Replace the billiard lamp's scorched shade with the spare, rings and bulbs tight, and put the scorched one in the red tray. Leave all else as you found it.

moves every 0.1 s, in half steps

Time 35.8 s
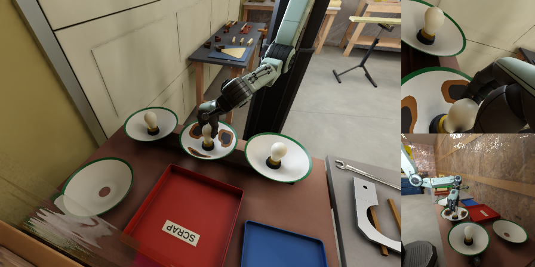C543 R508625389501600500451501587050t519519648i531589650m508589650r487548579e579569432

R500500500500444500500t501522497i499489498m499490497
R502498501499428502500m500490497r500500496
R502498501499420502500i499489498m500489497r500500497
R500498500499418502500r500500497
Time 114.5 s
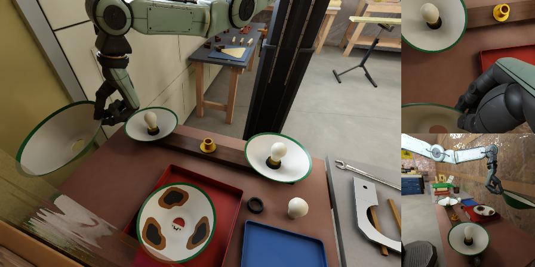C543 R432576351429565472560576523000t519545648i533559650m508562650r486552567e525520406

R502456501t506538481i493486493e502464501
R500456500e502464501
R500462500e502464501
R502470501i497483492e503474499
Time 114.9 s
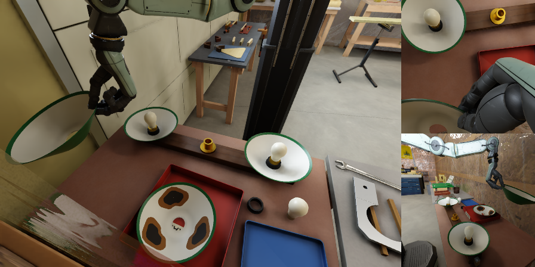C543 R432567351429565472560576524000t519545648i528561650m508562650r486552567e525510406

R503478499e500486500
R501484498i499481492m498483490e499496497
Ri502480491e500504500
Re503510499
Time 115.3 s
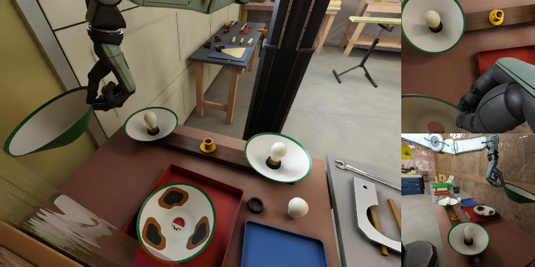C543 R432564351429565472560576523000t522545649i532560650m510561649r486552567e525507406

Rt502538481i495485493e500508500
Re500508500
Re498506499
hold
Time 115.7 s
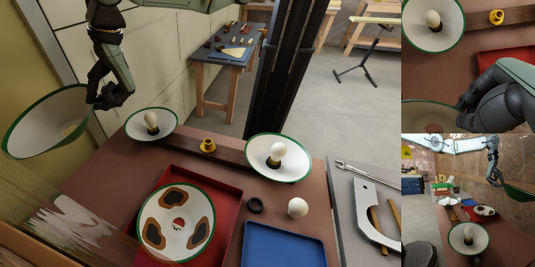C543 R432564351429565472560576523000t522545649i533560650m510561649r486552567e525507406

R500496500
R502496501500502504500
R507500504500508504500
R515506510498518503500t501538481i493487494m496483490
